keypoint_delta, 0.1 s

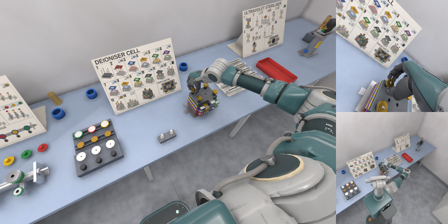R 128 581 544, 0 100 1, -45 -1 89, 20, tips 15 28 125, 24 64 125, 6 62 125, -10 40 66, -21 40 59. Base. Head -27 55. Camera 715, 0 82 57, 100 0 0

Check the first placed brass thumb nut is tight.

R500500500498500504502500496t500504499i499500500m500498500r500500500l500500500 B500500500
